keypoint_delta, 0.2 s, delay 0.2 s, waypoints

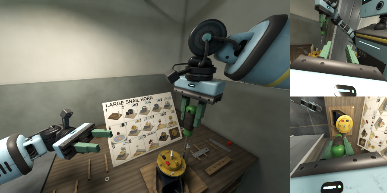R 135 169 267, -1 100 0, -58 -1 81, 31. L -124 222 236, 93 -20 -30, -30 0 -95, 46. Base. Camera 469, 0 34 94, 100 0 0

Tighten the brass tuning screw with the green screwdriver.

R488492500490500539510500461 L500499501501501500501500500 B500500500
